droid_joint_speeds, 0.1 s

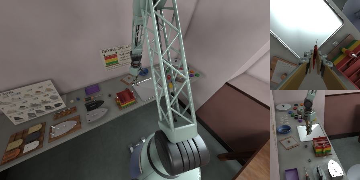R joints 15 43 116 -1 20 129, 695 -175 118, 1 -1 -100, -60 80 -1, 11. Torso joints 252. Base. Head -28 49. Camera 49 173 838, 58 -31 -75, -47 -88 0

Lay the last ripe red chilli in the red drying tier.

[-0.10, -0.16, 0.18, 0.01, -0.04, -1.59, 0.95, 0.000, 0.000, 0.000, 0.00, 0.00, 0.00]
